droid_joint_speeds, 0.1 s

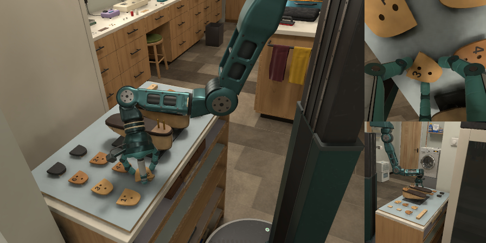R joints 0 13 84 40 -107 82, 435 68 30, 0 0 -100, 29 -96 0, 51, tips 0 -34 153, 30 17 152, -30 17 152. Torso joints 832. Base. Camera 243 709 664, 7 -82 -57, -100 -5 -5

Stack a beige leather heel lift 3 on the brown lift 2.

[0.00, 0.00, 0.00, 0.00, 0.00, 0.00, 0.78, 0.000, 0.039, -0.011, -0.045, -0.025, -0.020, 0.045, -0.030, -0.020, 0.000, 0.000, 0.000, 0.00]
